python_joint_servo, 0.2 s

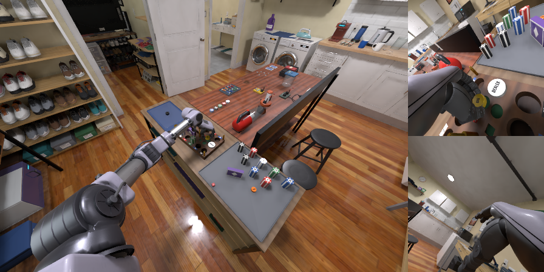R joints -52 32 129 -120 -32 141, 318 -250 189, 88 0 -47, 47 0 88, 96, tips 15 -12 123, 26 105 124, 5 106 125, -16 106 122, -40 102 103. L joints 22 47 70 65 -68 -36, 533 579 70, 0 -1 -100, -94 33 0, 25, tips 15 -26 124, 22 -67 126, 5 -65 126, -12 -43 56, -28 -40 51. Torso joints 547. Base. Head 59 48. Camera 200 68 759, 34 57 -74, 86 -51 0
right.servo_j([-0.906, 0.551, 2.253, -2.098, -0.559, 2.465])
right.gripper.move(0.096)
right.move_thumb(0.015, -0.012, 0.123)
right.move_index(0.026, 0.105, 0.124)
right.move_middle(0.005, 0.106, 0.125)
right.move_ring(-0.016, 0.106, 0.122)
right.move_little(-0.040, 0.102, 0.103)
left.servo_j([0.389, 0.823, 1.227, 1.134, -1.182, -0.633])
left.gripper.move(0.025)
left.move_thumb(0.015, -0.026, 0.124)
left.move_index(0.022, -0.067, 0.126)
left.move_middle(0.005, -0.065, 0.126)
left.move_ring(-0.012, -0.043, 0.056)
left.move_little(-0.028, -0.040, 0.051)
torso.move(0.547)
base.move(0.000, 0.000, 0.000)
head.move(1.034, 0.841)

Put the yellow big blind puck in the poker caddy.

left.servo_j([0.390, 0.805, 1.202, 1.119, -1.165, -0.657])
left.gripper.move(0.010)
left.move_thumb(0.016, -0.037, 0.122)
left.move_index(0.022, -0.061, 0.124)
left.move_middle(0.005, -0.059, 0.124)
left.move_little(-0.028, -0.040, 0.050)
head.move(1.031, 0.841)
